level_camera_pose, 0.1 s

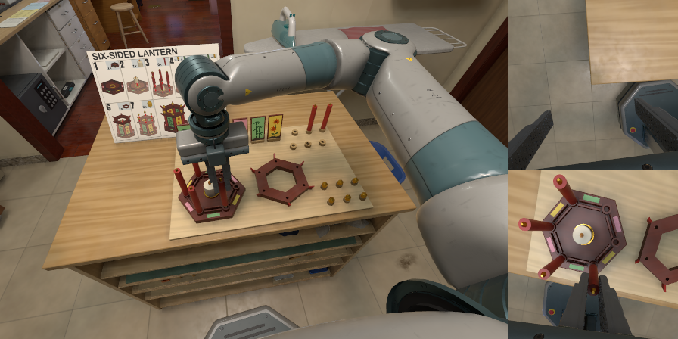R -77 440 313, 0 100 0, 97 0 25, 16. L -515 349 158, 0 100 0, 97 0 25, 128. Base. Head -14 50. Camera 578, 0 77 64, 100 0 0
R481610328500600500597500525016 L371587290500600500597500525128 B500500500 E500500

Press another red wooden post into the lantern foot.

R481613328500600500597500525000
